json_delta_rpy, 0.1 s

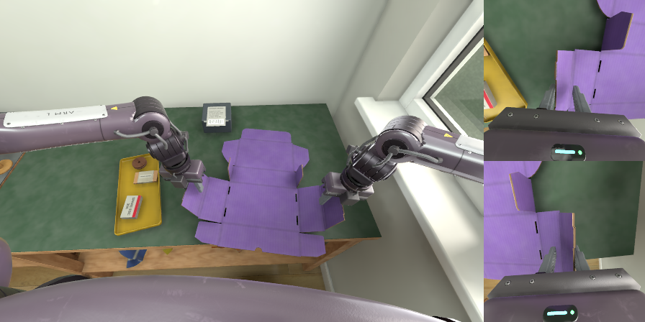R 416 -226 92, 0 13 -99, 1 -99 -13, 32. L 423 186 92, 0 -13 -99, -4 -99 13, 33. Base. Head 6 54. Camera 128 6 670, 58 6 -81, 10 -100 0

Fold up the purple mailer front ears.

{"right": {"position": {"x": -16.6, "y": 6.0, "z": -1.2}, "rotation": {"roll": -1.0, "pitch": -0.2, "yaw": 0.3}}, "left": {"position": {"x": -16.1, "y": -4.4, "z": -1.7}, "rotation": {"roll": 0.8, "pitch": 0.4, "yaw": -0.2}}}
